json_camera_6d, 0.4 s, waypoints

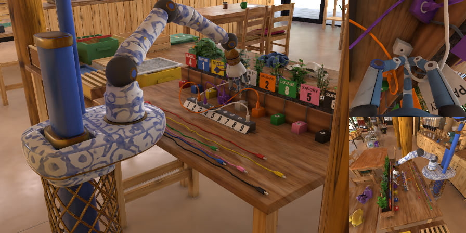R 306 -123 1820, 28 79 54, 77 -52 36, 6, tips 0 -15 144, 7 4 145, -10 5 145. Base. Camera 1505, -4 -92 -38
{"arm": {"position": [0.306, -0.123, 1.820], "rotation": [-0.570, -0.312, 0.760, 0.772, -0.521, 0.365], "gripper": 0.006, "thumb": [0.000, -0.015, 0.144], "index": [0.007, 0.004, 0.145], "middle": [-0.010, 0.005, 0.145]}, "base": [0.000, 0.000, 0.000]}

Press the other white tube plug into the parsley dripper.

{"arm": {"position": [0.308, -0.121, 1.824], "rotation": [-0.567, -0.315, 0.761, 0.772, -0.526, 0.357], "gripper": 0.037, "thumb": [0.000, 0.014, 0.123], "index": [-0.030, -0.017, 0.106], "middle": [0.027, -0.016, 0.108]}, "base": [0.000, 0.000, 0.000]}
